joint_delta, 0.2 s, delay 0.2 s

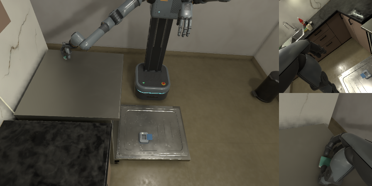R joints 38 50 -5 30 7 -79 124, 494 -779 855, 27 -23 -94, -77 -64 -6, 14, tips 17 24 108, 26 67 109, 6 44 75, -13 40 67. L joints 107 44 -70 75 -101 85 -126, 606 -24 1209, 0 0 -100, -100 0 0, 96, tips 17 13 122, 29 -106 123, 6 -107 125, -18 -107 121. Torso joints 642. Camera 1538 -321 1720, -64 8 -76, 2 100 9

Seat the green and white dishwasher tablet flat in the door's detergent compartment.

R502500499497500501500492t500504500i500493500m500500500r500500500 L500499500499500500500500
